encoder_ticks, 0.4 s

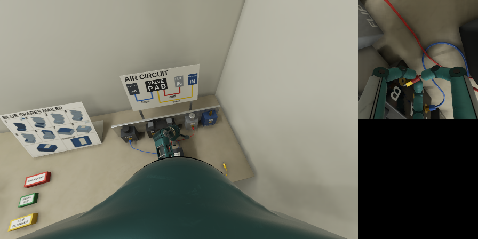R joints -15 4 87 -41 -62 -102, 492 44 842, 25 5 -97, -66 74 -13, 12, tips 0 -14 137, 13 8 133, -12 7 136. Torso joints 792. Base. Camera 99 -1 1672, 53 0 -85, -1 -100 0
1874,2090,3037,1578,1343,889,12,0,-14,137,13,8,133,-12,7,136,792,0,0,2048

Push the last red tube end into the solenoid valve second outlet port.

1877,2098,2991,1569,1371,915,0,0,-9,134,14,8,133,-4,3,131,792,0,0,2048
